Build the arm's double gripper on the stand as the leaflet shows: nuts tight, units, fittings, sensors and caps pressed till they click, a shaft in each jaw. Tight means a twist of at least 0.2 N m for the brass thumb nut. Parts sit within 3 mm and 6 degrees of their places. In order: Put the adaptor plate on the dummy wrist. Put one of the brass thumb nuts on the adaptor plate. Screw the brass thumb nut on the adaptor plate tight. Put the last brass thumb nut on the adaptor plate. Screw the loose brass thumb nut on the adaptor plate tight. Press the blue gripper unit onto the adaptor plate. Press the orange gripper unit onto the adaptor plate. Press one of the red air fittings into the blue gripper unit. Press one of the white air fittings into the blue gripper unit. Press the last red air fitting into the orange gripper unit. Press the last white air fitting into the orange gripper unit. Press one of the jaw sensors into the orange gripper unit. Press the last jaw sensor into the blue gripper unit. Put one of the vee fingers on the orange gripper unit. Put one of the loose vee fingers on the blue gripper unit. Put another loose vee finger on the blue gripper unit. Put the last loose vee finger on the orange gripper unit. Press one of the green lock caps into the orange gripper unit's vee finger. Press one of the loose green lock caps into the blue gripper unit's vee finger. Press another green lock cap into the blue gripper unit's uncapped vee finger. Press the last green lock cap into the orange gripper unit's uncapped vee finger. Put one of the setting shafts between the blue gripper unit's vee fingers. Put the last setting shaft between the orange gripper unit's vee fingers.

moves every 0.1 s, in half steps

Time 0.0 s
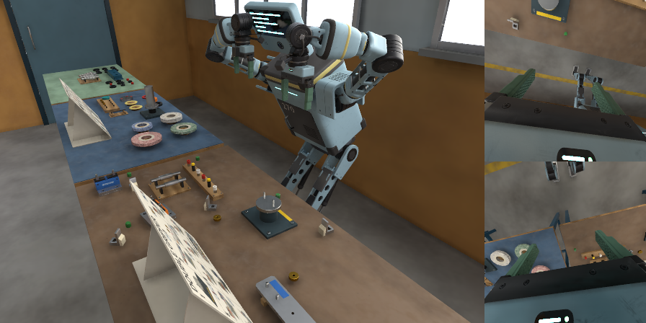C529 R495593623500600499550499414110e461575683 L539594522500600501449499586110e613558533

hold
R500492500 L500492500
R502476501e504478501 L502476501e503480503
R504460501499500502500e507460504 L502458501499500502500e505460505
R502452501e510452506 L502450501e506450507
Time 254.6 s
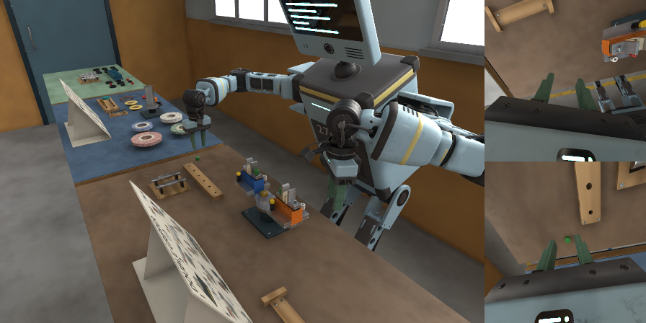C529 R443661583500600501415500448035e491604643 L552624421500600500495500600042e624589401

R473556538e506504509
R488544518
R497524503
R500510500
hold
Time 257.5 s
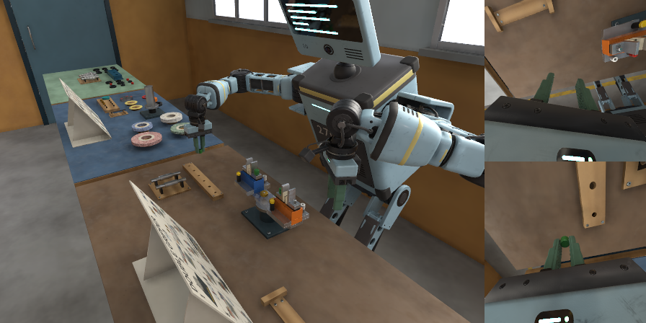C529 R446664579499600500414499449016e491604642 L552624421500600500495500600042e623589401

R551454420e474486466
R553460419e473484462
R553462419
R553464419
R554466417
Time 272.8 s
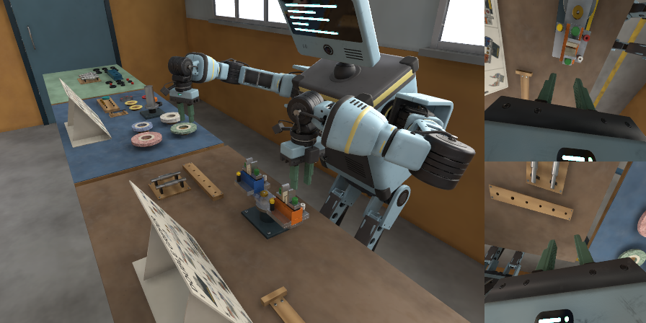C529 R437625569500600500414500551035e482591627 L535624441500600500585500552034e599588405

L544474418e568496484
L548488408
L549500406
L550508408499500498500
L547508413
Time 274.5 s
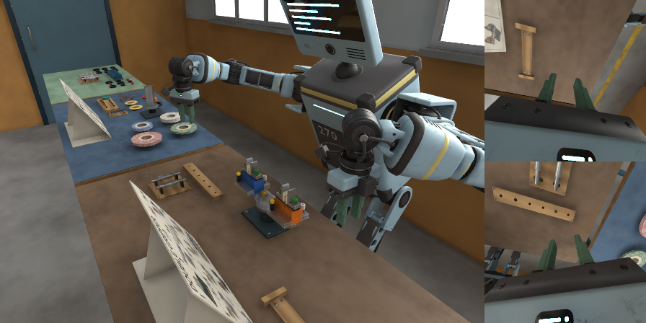C529 R438625565500600500414500551035e484590623 L556624403500600500586500552034e629593397

B509529501
B510531501
B509532501
B509532501
B508529501
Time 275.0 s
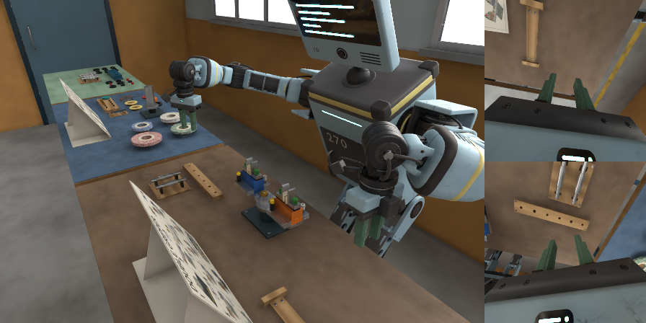C529 R443624547500600501414500550035e488590605 L561624385500600500585500552034e634593380

B507524501
B505519501
B504512500
hold
hold
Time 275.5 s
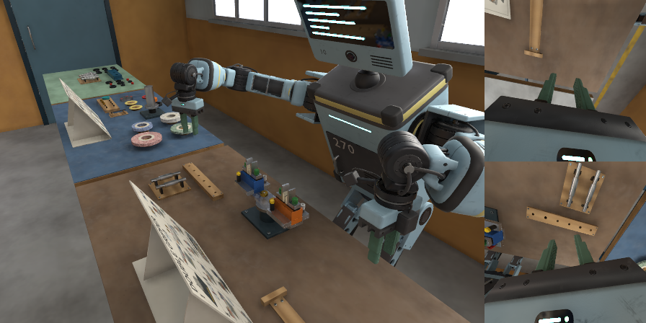C529 R445624537500600501413499550035e490590596 L564625375500600501585500552034e637593371

hold
hold
L501502498
hold
hold
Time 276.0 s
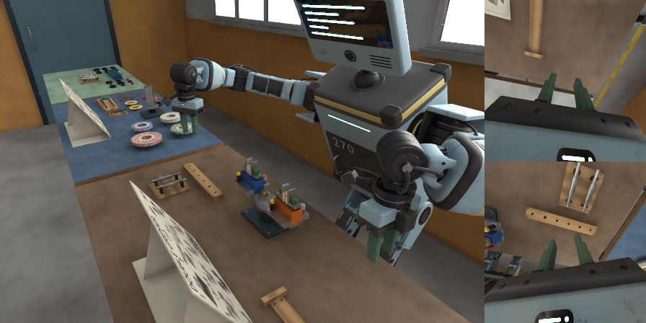C529 R445624538500600501414500550035e490590596 L564625376500600500585500552034e637594371

hold
hold
hold
R488514501500506500500
R471530501500514500500
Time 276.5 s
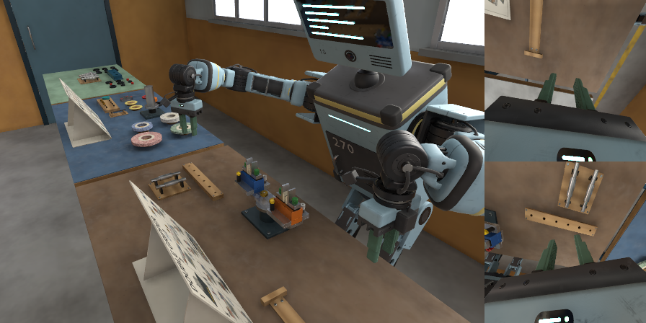C529 R443627538500600501415500553035e490590596 L564624376500600500585500552034e637594371

R455550502500522500500
R445564504500528500500
R443570503500530500500
R443572503501532502500
R445576502501532502500
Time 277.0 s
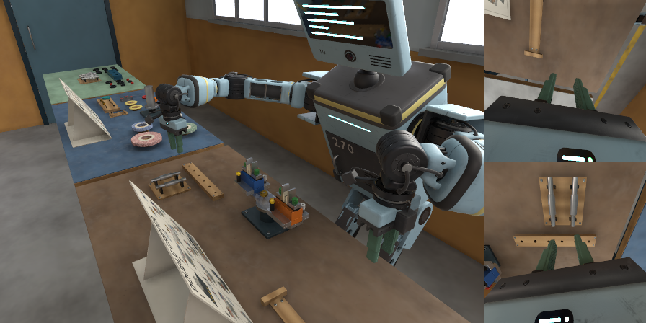C529 R428644539501600501433500574035e486596589 L564624376500600500585500552034e637594371

R449578503500530500500
R461572502498526501500
R474564503499522502500
R488546501501514502500
R496530499
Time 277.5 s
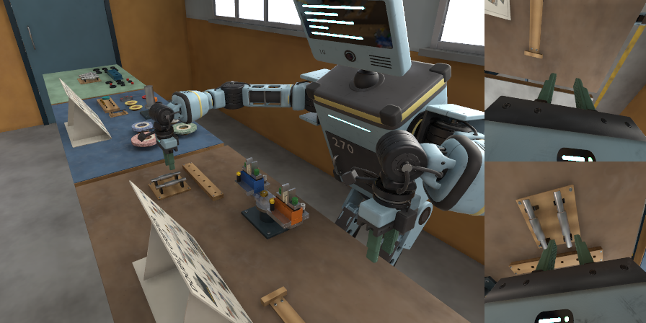C529 R421661539501600501448500585035e484603582 L564624376500600500585500552034e637594371

R499514498
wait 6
R501500502
hold
hold
hold
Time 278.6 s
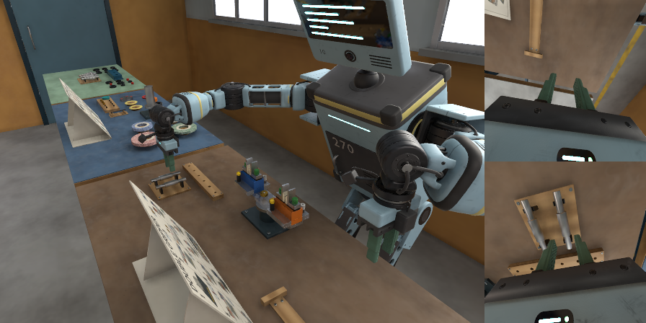C529 R421662539500600501448500585035e484604582 L564624376500600500585500552034e637594371

R499520504500502500500
R498540509
R500544508
R501534502
R500518500
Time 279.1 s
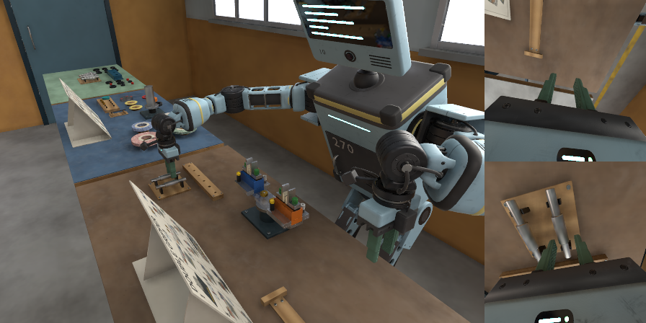C529 R421671541500600501449500586035e484607582 L564624376500600500585500552034e637594371

hold
hold
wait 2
R500500500500500500465
hold
hold
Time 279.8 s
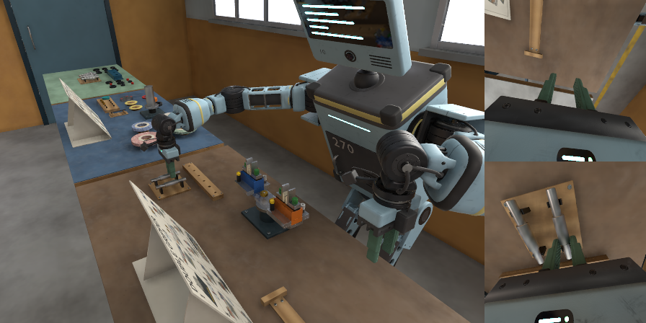C529 R421671540500600501448500586020e485608582 L564624376500600500585500552034e637594371

hold
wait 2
R498490501
R499470502
R511448495e501472512
R529434484
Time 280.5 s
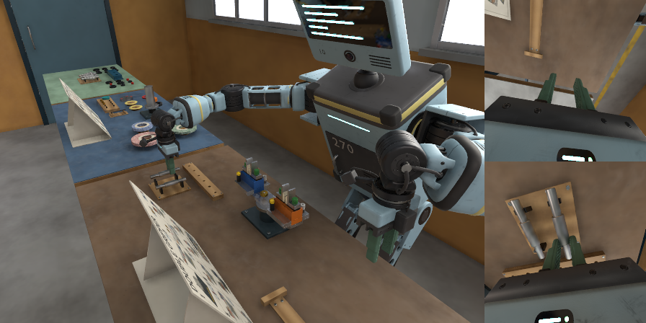C529 R422665540500600501449500586019e485605584 L563624376500600500585500552034e637594371

R549432474
R568438467
R579446462
R583450461
R585454461
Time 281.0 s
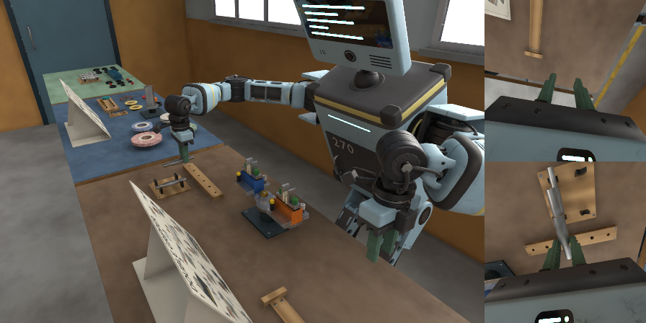C529 R440649532500600501449499586019e487599592 L564624376500600500585500552034e637594371

R586456458
R588460458
R588462458e499482496
R590464457e497480490
R589464455e496480485
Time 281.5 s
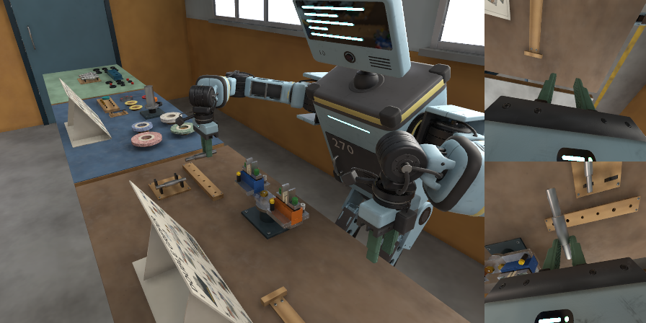C529 R464639521500600501449499586019e488595592 L564625376500600500585500552034e636594371

R589464455
R590470457
R590470457500498500500
R591470455
R589474455
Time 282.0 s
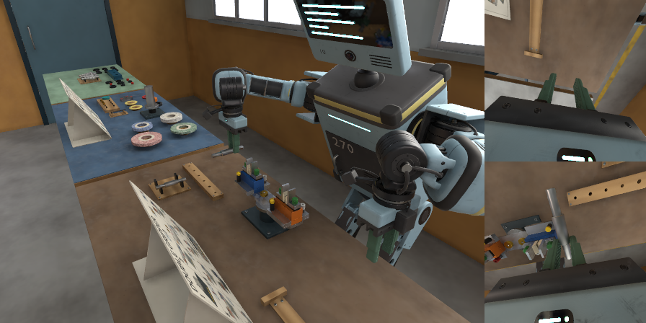C529 R488630509500600500448499585019e486590584 L564625376500600500585500552034e637593371

R586478458e492472446
R573484464e494474454
R555494473
R533506485
R515518494
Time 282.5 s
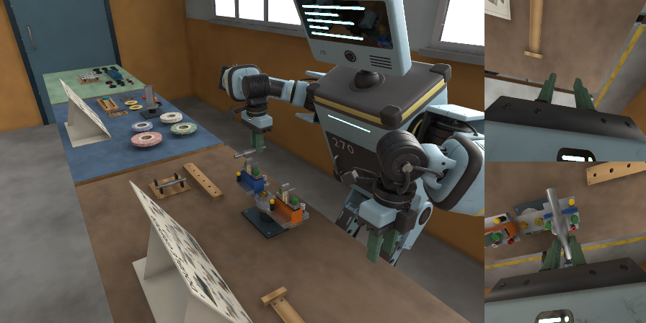C529 R506627501500600501448500585019e484585573 L564624376500600500585500552034e637594371

R503518497
R499508498
hold
hold
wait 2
R498502501500502500500
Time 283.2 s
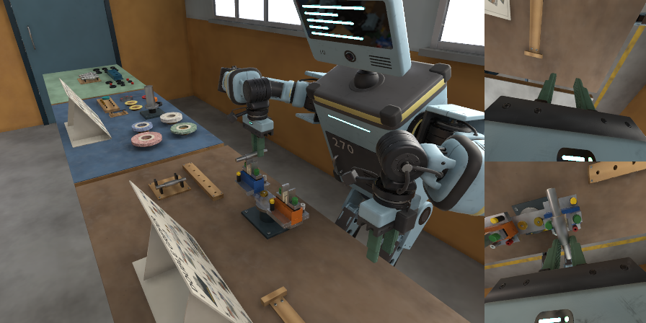C529 R506630501500600500448500585019e484586573 L564624376500600500585500552034e637594371

R498506501
R500510500500502500500
R500514500
R500522500
R501528502
